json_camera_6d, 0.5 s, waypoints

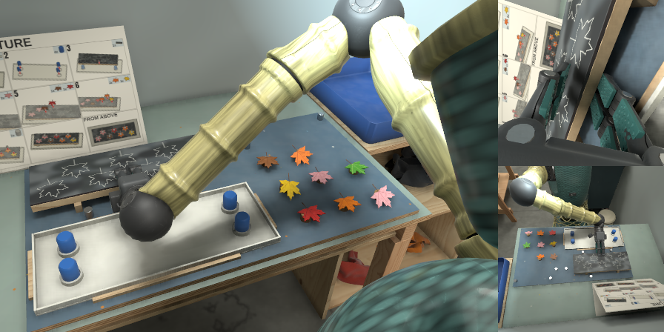R -256 37 897, -38 -19 91, 13 96 26, 40. Camera 649, 4 -78 -62
{"arm": {"position": [-0.256, 0.037, 0.897], "rotation": [0.917, -0.214, 0.337, 0.128, 0.957, 0.258], "gripper": 0.040}}

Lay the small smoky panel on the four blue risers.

{"arm": {"position": [-0.255, 0.029, 0.890], "rotation": [0.917, -0.215, 0.335, 0.054, 0.901, 0.432], "gripper": 0.040}}
